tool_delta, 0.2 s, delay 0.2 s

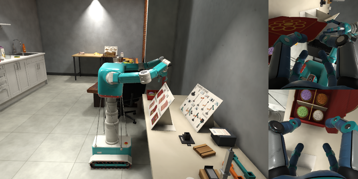R 288 437 1635, -6 83 55, 84 34 -43, 64, tips 0 -38 123, 38 0 123, 0 39 124, -39 0 124. L 362 403 1887, 0 42 -91, 71 -64 -30, 35, tips 0 24 123, 24 0 123, 0 -24 123, -24 0 123. Base. Camera 700, 1 32 95, 100 -3 0

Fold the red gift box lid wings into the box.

R515572526500512525499t500500500i500500500m500500500r500500500 L500500500500500500501t500500500i500500500m500500500r500500500 B500500500
